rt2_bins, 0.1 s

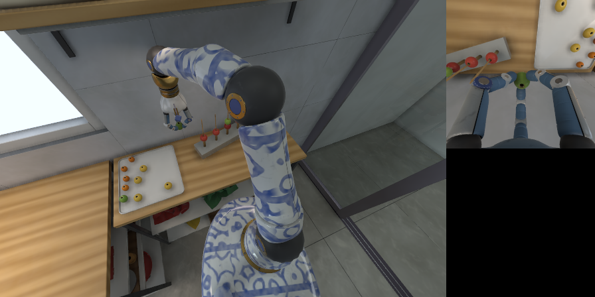R 489 271 222, 1 1 -100, 26 97 2, 23, tips 0 -17 146, 18 10 146, -19 12 146. Base. Camera 13 144 698, 58 -6 -81, -10 -99 0

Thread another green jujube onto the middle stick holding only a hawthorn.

0 136 113 135 128 128 131 241 128 128 128 128 128 128 128 128 128 128 128 128
